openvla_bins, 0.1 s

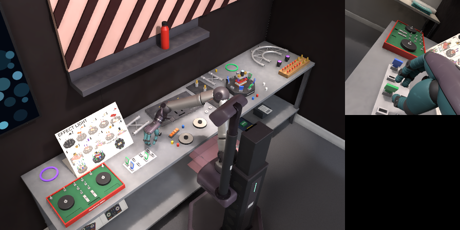R -128 173 2010, -5 93 36, -77 19 -61, 20, tips 15 29 124, 24 64 125, 6 64 125, -10 40 66, -21 39 59. Base. Camera 1588, -1 -75 -67

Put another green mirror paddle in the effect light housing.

126 132 129 128 127 126 54 128 128 128 128 128 128 128 128 128 128 128 128 128 128 128 128 128 128
